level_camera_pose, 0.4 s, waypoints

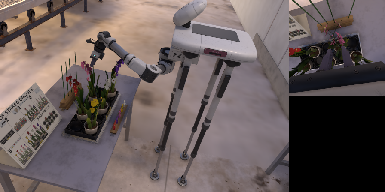R -252 770 1298, -34 94 7, 20 0 98, 26. Base. Camera 1107, 8 61 79, 99 -13 0
R437692575466594507520500598026 B500500500

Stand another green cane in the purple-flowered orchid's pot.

R438680577466594507520500598026
